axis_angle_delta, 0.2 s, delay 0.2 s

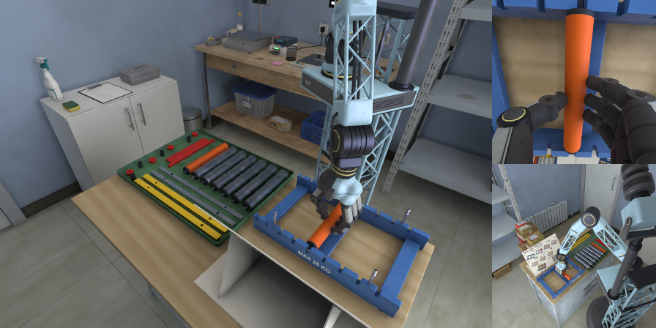R 402 483 71, -1 0 -100, -46 89 0, 24, tips 0 -22 174, 30 25 178, 0 25 178, -30 25 178. Base. Camera 860 930 715, -30 -74 -60, -93 38 0

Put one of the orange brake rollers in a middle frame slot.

position: 0.0 -0.1 0.0; gripper: 2.6; thumb: 0.0 -0.1 0.0; index: 0.0 0.1 0.0; middle: 0.0 0.1 0.0; ring: 0.0 0.1 0.0
base: 0.0 0.0 0.0
